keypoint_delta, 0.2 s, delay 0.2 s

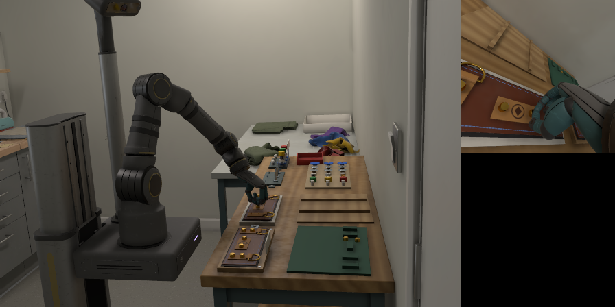R 54 516 1558, 0 100 0, 76 0 -65, 0, tips 14 33 91, 16 43 92, 6 36 62. Base. Camera 546, -1 22 98, 100 6 0

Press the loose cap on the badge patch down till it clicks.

R500516500t504519487i504482486m500500497 B500500500
